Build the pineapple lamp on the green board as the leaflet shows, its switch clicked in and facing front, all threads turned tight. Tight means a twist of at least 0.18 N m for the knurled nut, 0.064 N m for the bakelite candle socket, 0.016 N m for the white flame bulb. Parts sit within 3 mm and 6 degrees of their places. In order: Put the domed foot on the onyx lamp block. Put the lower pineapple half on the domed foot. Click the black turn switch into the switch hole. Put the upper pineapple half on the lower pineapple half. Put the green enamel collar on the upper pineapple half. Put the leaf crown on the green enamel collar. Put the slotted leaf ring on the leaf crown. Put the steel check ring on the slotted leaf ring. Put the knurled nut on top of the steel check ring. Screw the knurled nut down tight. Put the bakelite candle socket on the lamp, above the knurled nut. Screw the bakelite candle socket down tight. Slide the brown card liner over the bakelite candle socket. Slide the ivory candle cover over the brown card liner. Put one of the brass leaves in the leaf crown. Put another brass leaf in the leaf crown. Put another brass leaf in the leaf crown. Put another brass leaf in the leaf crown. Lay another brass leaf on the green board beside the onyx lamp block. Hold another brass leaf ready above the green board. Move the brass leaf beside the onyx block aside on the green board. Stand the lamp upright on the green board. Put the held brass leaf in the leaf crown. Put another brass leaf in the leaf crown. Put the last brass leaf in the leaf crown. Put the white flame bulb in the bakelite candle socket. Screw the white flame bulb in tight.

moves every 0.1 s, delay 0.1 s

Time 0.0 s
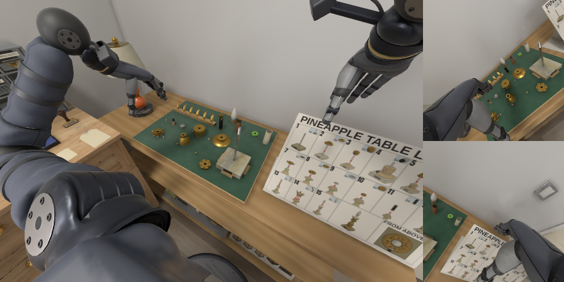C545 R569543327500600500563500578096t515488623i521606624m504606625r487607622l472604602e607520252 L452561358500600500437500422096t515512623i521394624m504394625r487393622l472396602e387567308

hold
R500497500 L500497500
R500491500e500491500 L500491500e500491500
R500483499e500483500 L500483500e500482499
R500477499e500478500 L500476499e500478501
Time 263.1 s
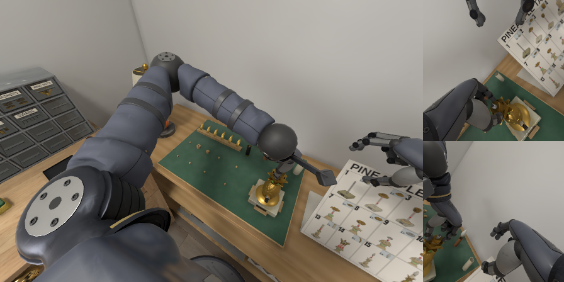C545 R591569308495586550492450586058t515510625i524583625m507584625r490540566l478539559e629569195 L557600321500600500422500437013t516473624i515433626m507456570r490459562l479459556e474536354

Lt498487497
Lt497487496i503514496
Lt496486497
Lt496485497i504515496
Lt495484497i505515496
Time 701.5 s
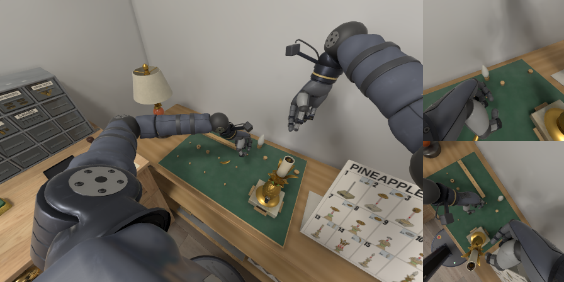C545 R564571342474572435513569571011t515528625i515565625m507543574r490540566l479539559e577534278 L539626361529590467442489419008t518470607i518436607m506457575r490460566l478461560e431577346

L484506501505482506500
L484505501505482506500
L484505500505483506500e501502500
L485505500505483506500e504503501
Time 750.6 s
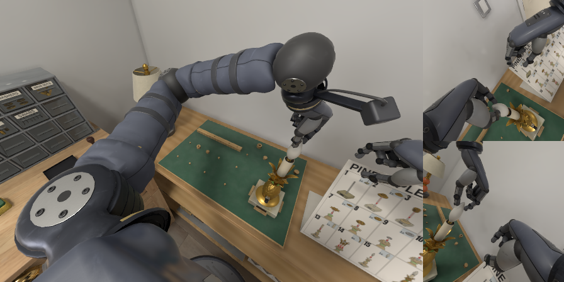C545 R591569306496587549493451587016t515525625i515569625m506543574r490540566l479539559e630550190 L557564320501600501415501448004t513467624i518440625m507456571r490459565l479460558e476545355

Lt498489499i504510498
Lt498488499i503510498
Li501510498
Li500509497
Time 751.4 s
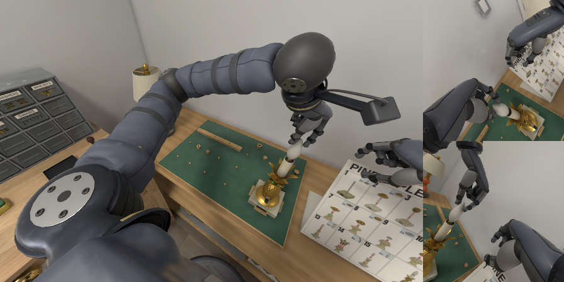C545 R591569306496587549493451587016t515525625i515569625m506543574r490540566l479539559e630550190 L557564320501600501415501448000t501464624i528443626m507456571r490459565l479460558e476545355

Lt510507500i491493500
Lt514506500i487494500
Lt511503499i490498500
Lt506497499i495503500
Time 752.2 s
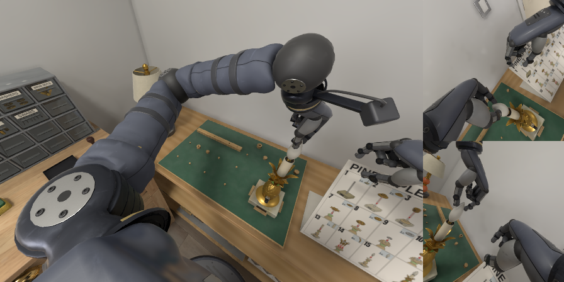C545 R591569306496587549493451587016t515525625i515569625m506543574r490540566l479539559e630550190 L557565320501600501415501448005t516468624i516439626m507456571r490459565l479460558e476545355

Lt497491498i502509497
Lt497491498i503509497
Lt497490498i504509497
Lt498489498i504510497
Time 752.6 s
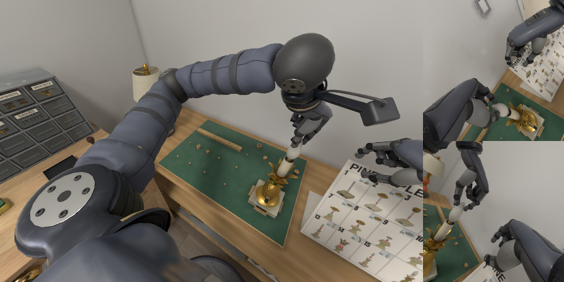C545 R591569306496587549493451587016t515525625i515569625m506543574r490540566l479539559e630550190 L557565320501600501415501448004t511467624i518440626m507456571r490459565l479460558e476545355

Lt498488498
Li501510498
Lt501489499i501510498
Lt497499500i503501500
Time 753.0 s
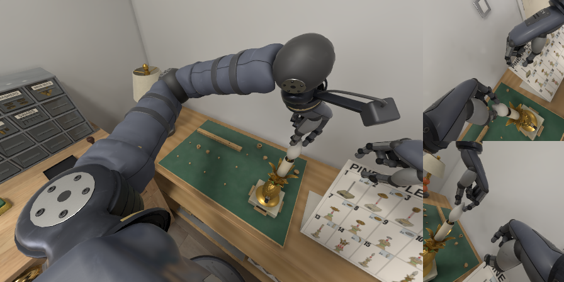C545 R591569306496587549493451587016t515525625i515569625m506543574r490540566l479539559e630550190 L557564320501600501415501448000t505464624i524443626m507456571r490459565l479460558e476545355

Lt496501500i505498500
Lt496503500i504496500
Lt500505500i500494500
Lt507507500i494493500
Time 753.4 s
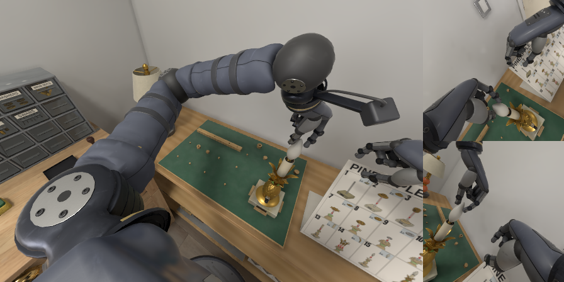C545 R591569306496587549493451587016t515525625i515569625m506543574r490540566l479539559e630550190 L557565320501600501415501448001t501465624i529442626m507456571r490459565l479460558e476545354

Lt512507500i488494500
Lt513505500i489496500
Lt508500500i493501500
Lt504493499i498507499
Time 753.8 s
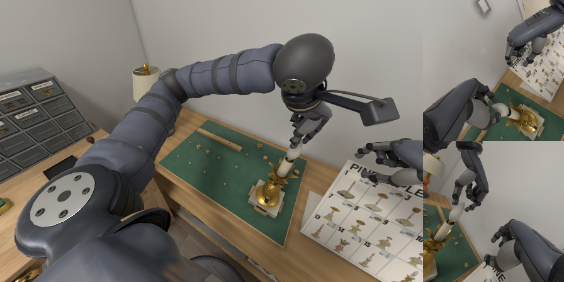C545 R591569306496587549493451587016t515525625i515569625m506543574r490540566l479539559e630550190 L557565320501600501415501448012t514472624i517435626m507456571r490459565l479460558e476545355

Lt501489498i501511498
Lt498490498i501510498
Li501509498
Lt498492498i502509498
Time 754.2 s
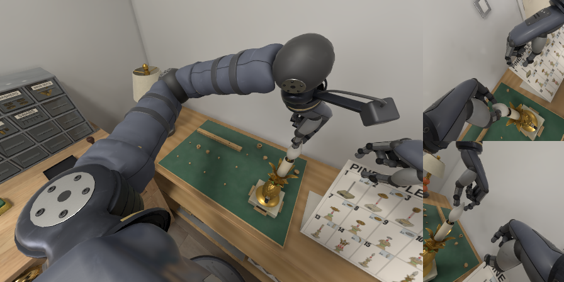C545 R591569306496587549493451587016t515525625i515569625m506543574r490540566l479539559e630550190 L557565320501600501415501448005t515467624i516439626m507456571r490459565l479460558e476545355

Lt497491498i503509498
Lt497490498i504509497
Lt497489498i504509497
Lt498489498i504510497
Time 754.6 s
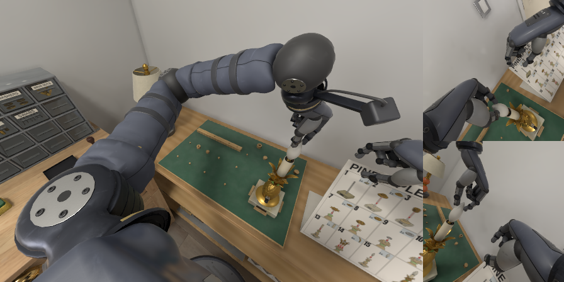C545 R591569306496587549493451587016t515525625i515569625m506543574r490540566l479539559e630550190 L557564320501600501415501448003t511467624i519440626m507456571r490459565l479460558e476545355

Lt499488498
Lt500489498i501510497
Lt497498500i503501500
Lt496501500i504499500
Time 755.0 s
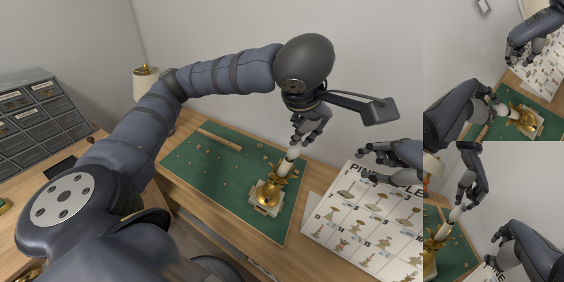C545 R591569306496587549493451587016t515525625i515569625m506543574r490540566l479539559e630550190 L557564320501600501415501448000t505463624i524444625m507456571r490459565l479460558e476545355

Lt496502500i505497500
Lt498503500i502496500
L500501500t504506500i496494500
Lt511507500i490493500
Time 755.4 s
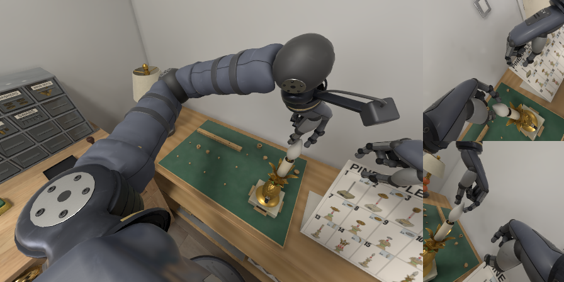C545 R591569306496587549493451587016t515525625i515569625m506543574r490540566l479539559e630550190 L557565320501600501415501448002t501465624i529441625m507456571r490459565l479460558e476545354

Lt513506500i487494501
Lt510502499i491499500
Lt505496499i496505499
Lt502491498i500510498
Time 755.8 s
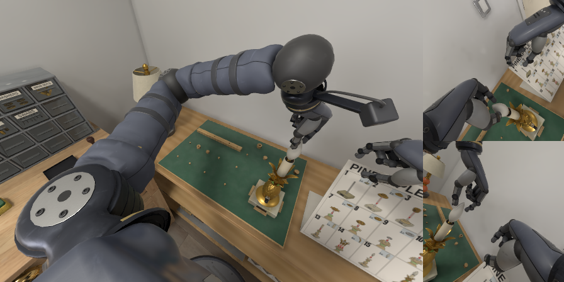C545 R591569306496587549493451587016t515525625i515569625m506543574r490540566l479539559e630550190 L557565320501600501415501448010t515471624i515435626m507456571r490459565l479460558e476545355

Lt501489498i502511498
Lt498491498
Li502509498
Lt497491498
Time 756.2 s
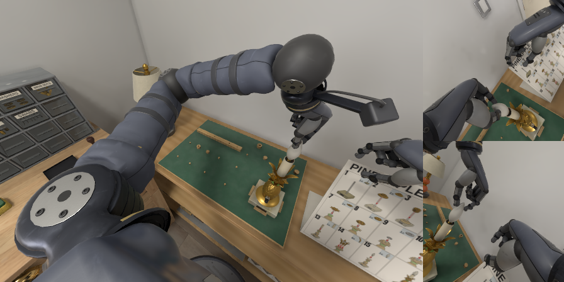C545 R591569306496587549493451587016t515525625i515569625m506543574r490540566l479539559e630550190 L557565320501600501415501448005t515467624i516439626m507456571r490459565l479460558e476545355

Lt497491498i503509497
Lt497490498i504509497
Lt497489498i504510497
Lt498488499i503510498
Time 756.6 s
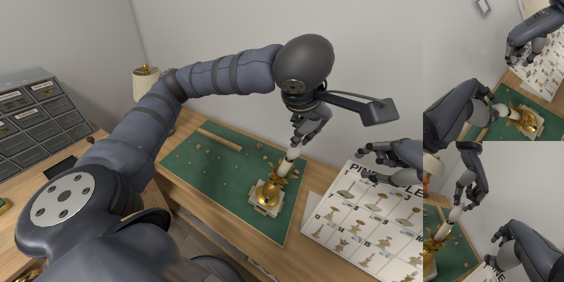C545 R591569306496587549493451587016t515525625i515569625m506543574r490540566l479539559e630550190 L557565320501600501415501448003t510466624i520441625m507456571r490459565l479460558e476545355

Li502510498
Lt501489499i501510498
Lt497499500i503500500
Lt496502500i505497500
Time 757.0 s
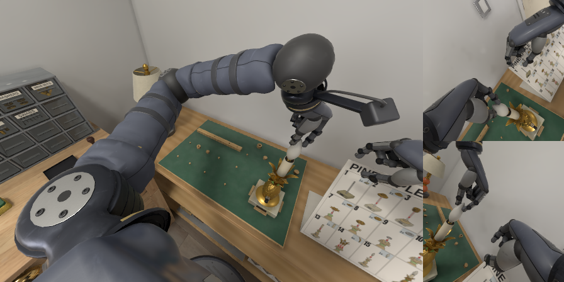C545 R591569306496587549493451587016t515525625i515569625m506543574r490540566l479539559e630550190 L557565320501600501415501448000t504462625i525445626m507456571r490459565l479460558e476545355

Lt497504500i504495500
Lt502506500i499494500
Lt508507500i492493500
Lt513507500i487494500
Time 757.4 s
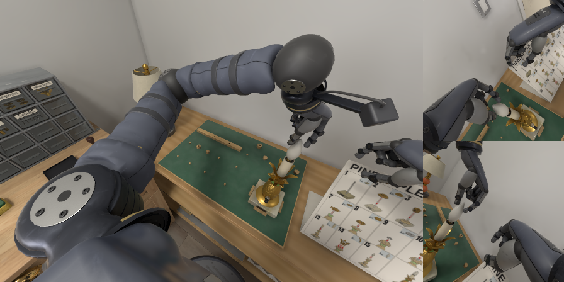C545 R591569306496587549493451587016t515525625i515569625m506543574r490540566l479539559e630550190 L557565320501600501415501448004t503467625i527439626m507456571r490459565l479460558e476545354

Lt512503500i490497500
Lt507498499i494502499
Lt503492499i499508499
Lt501489498i501511498
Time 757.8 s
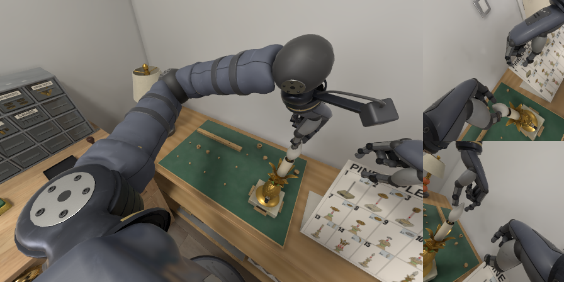C545 R591569306496587549493451587016t515525625i515569625m506543574r490540566l479539559e630550190 L557565320501600501415501448009t516470624i515436625m507456571r490459565l479460558e476545355

Lt499491498i502510498
Lt498492498
Lt497492498
Lt497491498i503509498
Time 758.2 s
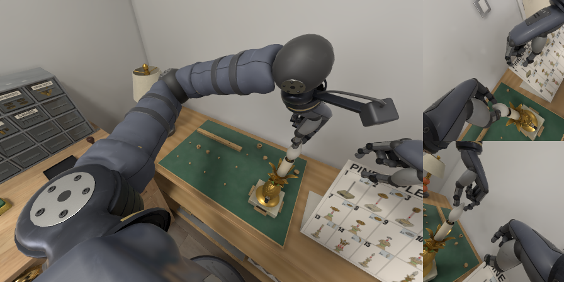C545 R591569306496587549493451587016t515525625i515569625m506543574r490540566l479539559e630550190 L557565320501600501415501448005t514467624i516440625m507456571r490459565l479460558e476545355

Lt497490498i504509498
Lt497489498i504510498
Lt498489498i503510497
Lt499488498i502510497
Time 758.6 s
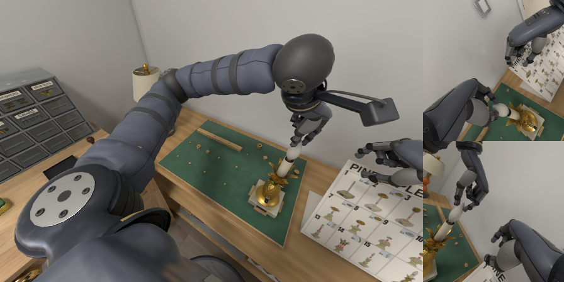C545 R591569306496587549493451587016t515525625i515569625m506543574r490540566l479539559e630550190 L557565320501600501415501448002t508466624i521442626m507456571r490459565l479460558e476545355

hold
Lt497498500i503501500
Lt496501500i504498500
Lt496502500i505497500
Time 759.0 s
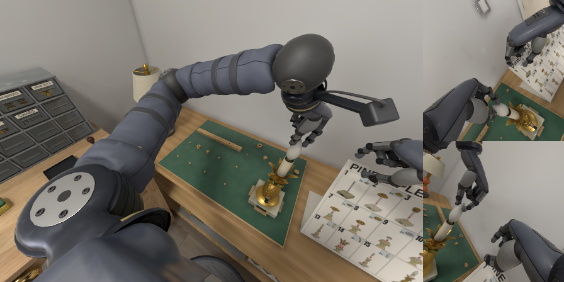C545 R591569306496587549493451587016t515525625i515569625m506543574r490540566l479539559e630550190 L557565320501600501415501448000t503463624i526444625m507456571r490459565l479460558e476545355

Lt499504500i501495500
Lt506507500i495493500
Lt512508500i489493500
Lt513506500i488495500
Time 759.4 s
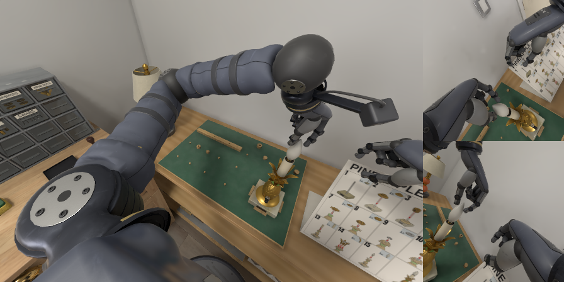C545 R591569306496587549493451587016t515525625i515569625m506543574r490540566l479539559e630550190 L557565320501600501415501448006t505468624i525438625m507456571r490459565l479460558e476545355

Lt509501499i492500500
Lt504494499i497506500
Lt502489498i501511498
Lt501489498i502511498
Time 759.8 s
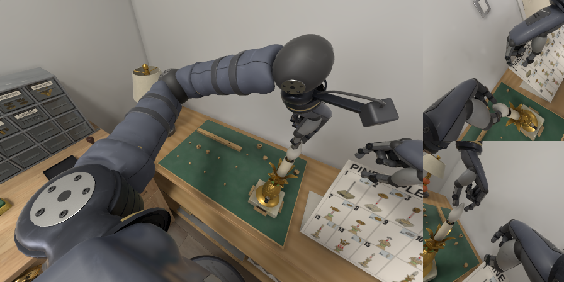C545 R591569306496587549493451587016t515525625i515569625m506543574r490540566l479539559e630550190 L557565320501600501415501448007t516469624i515438626m507456571r490459565l479460558e476545355

Lt498492499
Lt497492498
Lt497492498i503509497
Lt497491498i504509497
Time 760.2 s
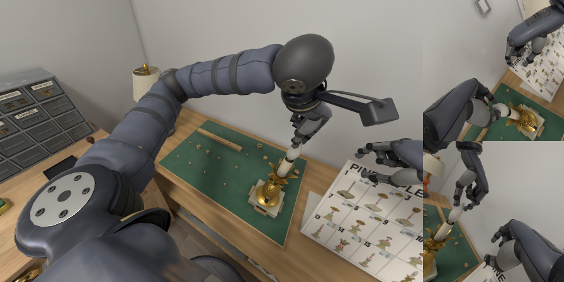C545 R591569306496587549493451587016t515525625i515569625m506543574r490540566l479539559e630550190 L557565320501600501415501448004t514467624i516440626m507456571r490459565l479460558e476545355

Lt497490498i504509497
Lt497489498i503509497
Li502510498
Lt500489499i502510498
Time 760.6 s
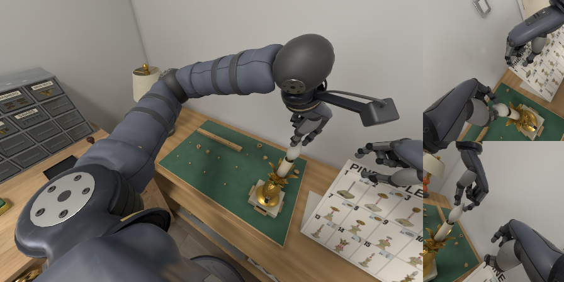C545 R591569306496587549493451587016t515525625i515569625m506543574r490540566l479539559e630550190 L557565320501600501415501448001t507465624i522442625m507456571r490459565l479460558e476545355

hold
Lt496500500i503498500
Lt495503500i504495500
Lt497504500i503494500
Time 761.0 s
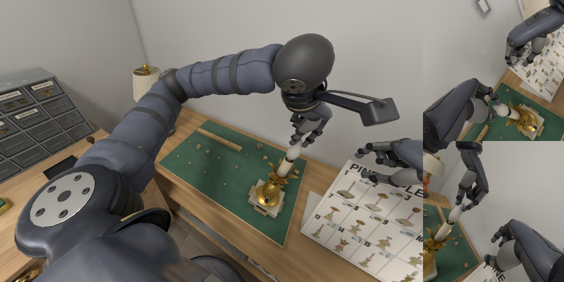C545 R591569306496587549493451587016t515525625i515569625m506543574r490540566l479539559e630550190 L557565320501600501415501448000t503462624i526445625m507456571r490459565l479460558e476545355

L500501500t503507500i498493500
Lt510507500i492493500
Lt513507500i487495501
Lt511503499i490498500
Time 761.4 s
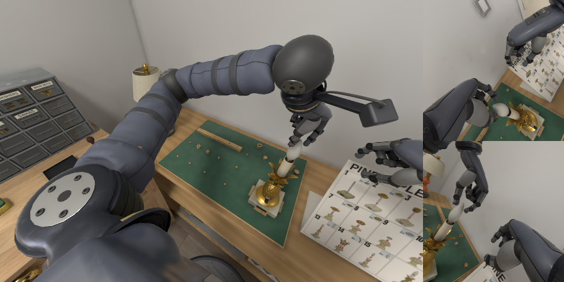C545 R591569306496587549493451587016t515525625i515569625m506543574r490540566l479539559e630550190 L557565320501600501415501448009t508470624i523436625m507456571r490459565l479460558e476545355

Lt506497499i495504499
Lt502491499i500509499
Lt501489498i502511498
Lt498491498i501509498
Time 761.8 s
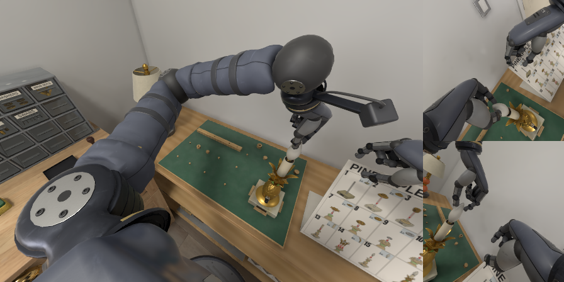C545 R591569306496587549493451587016t515525625i515569625m506543574r490540566l479539559e630550190 L557565320501600501415501448005t516467624i515439625m507456571r490459565l479460558e476545355

Lt498492498
Lt497492498i502509497
Lt497491498i504509497
Lt497491498i505509498
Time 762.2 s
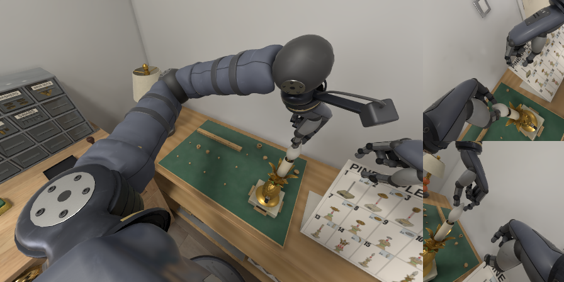C545 R591569306496587549493451587016t515525625i515569625m506543574r490540566l479539559e630550190 L557565320501600501415501448004t513467624i516440625m507456571r490459565l479460558e476545355

Lt497490498i504510498
Lt498489499i503510498
Lt499489499i502510498
hold
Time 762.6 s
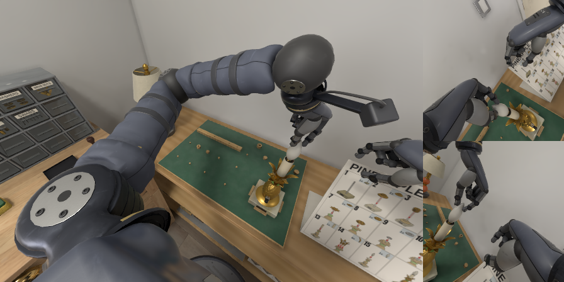C545 R591569306496587549493451587016t515525625i515569625m506543574r490540566l479539559e630550190 L557565320501600501415501448000t507464624i523443626m507456571r490459565l479460558e476545355

Lt497499500i503500500
Lt495502500i504497500
Lt496503500i504496500
Lt500505500i500494500
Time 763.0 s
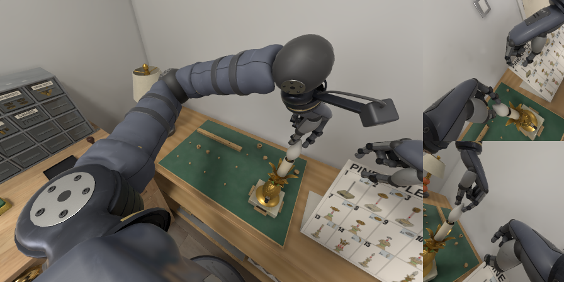C545 R591569306496587549493451587016t515525625i515569625m506543574r490540566l479539559e630550190 L557565320501600501415501448000t502463624i528443626m507456571r490459565l479460558e476545355

L500500500t507507500i494493500
Lt512507500i488493500
Lt513505500i489495500
Lt508500499i493501499
